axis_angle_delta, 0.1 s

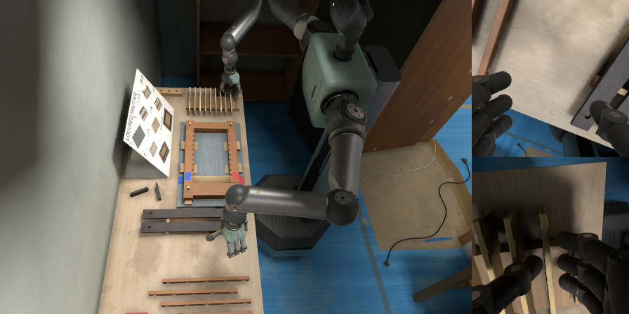R 394 -354 44, -10 0 -100, -100 1 10, 13, tips 0 -16 145, 23 14 147, 0 14 146, -23 14 146. L 454 504 136, 0 -1 -100, 36 -93 0, 72, tips 0 46 145, 23 -44 147, 0 -44 146, -23 -44 147. Base. Camera 565 969 1289, -11 -58 -81, -99 7 9

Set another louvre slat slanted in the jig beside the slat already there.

right position: 0.2 0.0 -0.6; rotation: 0.03 -0.73 0.68 0.1; gripper: 0.5; thumb: 0.0 0.4 0.0; index: 0.0 -0.5 0.0; middle: 0.0 -0.4 0.0; ring: 0.0 -0.5 0.0
left position: 0.0 0.0 0.0; gripper: 7.2; thumb: 0.0 0.0 0.0; index: 0.0 -0.1 0.0; middle: 0.0 0.0 0.0; ring: 0.0 -0.1 0.0
base: 0.0 0.0 0.0
